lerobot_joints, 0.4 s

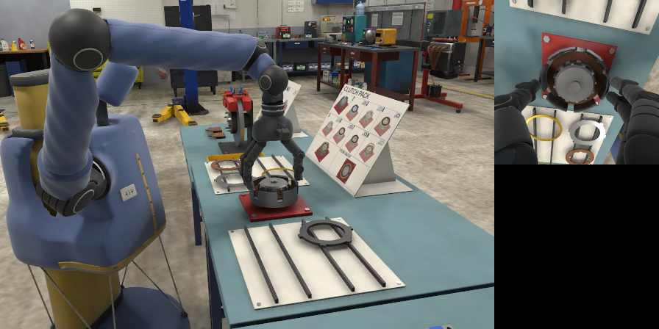R joints 148 25 -124 105 -73 49 -54, 672 -116 927, -1 0 -100, -81 -58 1, 123, tips 0 -77 176, 15 69 178, -15 68 178. Torso joints 275. Base. Camera 960 -1171 1340, -31 90 -32, 95 32 -3
{"j1.pos": 147.9, "j2.pos": 24.5, "j3.pos": -123.6, "j4.pos": 104.8, "j5.pos": -73.2, "j6.pos": 48.7, "j7.pos": -54.2, "grip.pos": 81, "thumb_x.pos": 0.0, "thumb_y.pos": -77.4, "thumb_z.pos": 176.0, "index_x.pos": 15.2, "index_y.pos": 68.9, "index_z.pos": 178.1, "middle_x.pos": -15.2, "middle_y.pos": 68.2, "middle_z.pos": 178.1, "t1.pos": 274.6, "forward.pos": 0.0, "left.pos": 0.0, "turn_left.pos": 0.0}

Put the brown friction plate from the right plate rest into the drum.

{"j1.pos": 147.9, "j2.pos": 24.6, "j3.pos": -123.6, "j4.pos": 104.9, "j5.pos": -73.3, "j6.pos": 48.7, "j7.pos": -54.2, "grip.pos": 83, "thumb_x.pos": 0.0, "thumb_y.pos": -74.7, "thumb_z.pos": 176.5, "index_x.pos": 15.2, "index_y.pos": 74.7, "index_z.pos": 178.2, "middle_x.pos": -15.2, "middle_y.pos": 74.3, "middle_z.pos": 178.2, "t1.pos": 274.6, "forward.pos": -0.1, "left.pos": 0.2, "turn_left.pos": 0.0}
